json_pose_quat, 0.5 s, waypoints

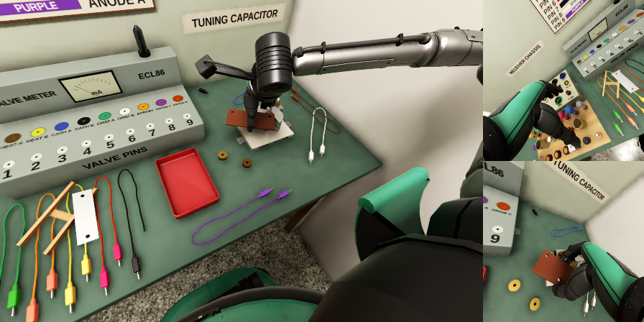R 448 -253 916, 1 1 -100, 84 -54 0, 51, tips 15 13 124, 24 79 125, 6 79 125, -10 43 56, -22 41 51. L 320 378 1071, 0 0 -100, -100 0 0, 96, tips 15 12 123, 21 -106 124, 4 -106 125, -13 -107 122, -28 -104 102. Base. Head -28 47. Camera 134 -37 1260, 49 -32 -81, -46 -89 7
{"right": {"position": [0.448, -0.253, 0.916], "rotation": [0.002, -0.877, -0.481, -0.007], "gripper": 0.051, "thumb": [0.015, 0.013, 0.124], "index": [0.024, 0.079, 0.125], "middle": [0.006, 0.079, 0.125], "ring": [-0.010, 0.043, 0.056], "little": [-0.022, 0.041, 0.051]}, "left": {"position": [0.320, 0.378, 1.071], "rotation": [0.000, -0.707, 0.707, 0.000], "gripper": 0.096, "thumb": [0.015, 0.012, 0.123], "index": [0.021, -0.106, 0.124], "middle": [0.004, -0.106, 0.125], "ring": [-0.013, -0.107, 0.122], "little": [-0.028, -0.104, 0.102]}, "base": [0.000, 0.000, 0.000], "head": [-0.481, 0.820]}

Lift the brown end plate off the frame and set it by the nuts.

{"right": {"position": [0.419, -0.199, 0.844], "rotation": [0.000, -0.925, -0.380, -0.004], "gripper": 0.036, "thumb": [0.015, 0.031, 0.121], "index": [0.022, 0.070, 0.124], "middle": [0.007, 0.070, 0.123], "ring": [-0.011, 0.043, 0.056], "little": [-0.022, 0.042, 0.051]}}
